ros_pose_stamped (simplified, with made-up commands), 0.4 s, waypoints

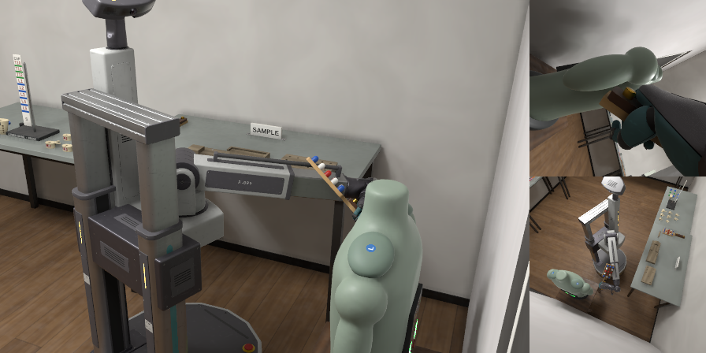R 338 -500 807, -82 2 -58, -41 -73 55, 0, tips 16 45 113, 19 31 75, 5 28 74, -6 28 66, -15 22 66. Base. Camera -989 -1329 1673, 67 62 -40, 69 -73 2
pose: {position: {x: 0.3382, y: -0.4995, z: 0.8071}, orientation: {x: 0.824, y: -0.332, z: -0.431, w: 0.160}}
gripper: {position: 0.0000}
thumb: {thumb_x: 0.0161, thumb_y: 0.0447, thumb_z: 0.1126}
index: {index_x: 0.0188, index_y: 0.0309, index_z: 0.0754}
middle: {middle_x: 0.0054, middle_y: 0.0283, middle_z: 0.0743}
ring: {ring_x: -0.0065, ring_y: 0.0278, ring_z: 0.0661}
little: {little_x: -0.0147, little_y: 0.0216, little_z: 0.0659}
base: {forward: 0.0000, left: 0.0000, turn_left: 0.000}

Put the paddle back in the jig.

pose: {position: {x: 0.4272, y: -0.5628, z: 0.7530}, orientation: {x: 0.854, y: -0.420, z: -0.222, w: 0.214}}
thumb: {thumb_x: 0.0170, thumb_y: 0.0491, thumb_z: 0.1112}
index: {index_x: 0.0197, index_y: 0.0317, index_z: 0.0713}
middle: {middle_x: 0.0054, middle_y: 0.0293, middle_z: 0.0734}
ring: {ring_x: -0.0067, ring_y: 0.0277, ring_z: 0.0634}
little: {little_x: -0.0110, little_y: 0.0219, little_z: 0.0633}
base: {forward: 0.0000, left: 0.0000, turn_left: 0.001}
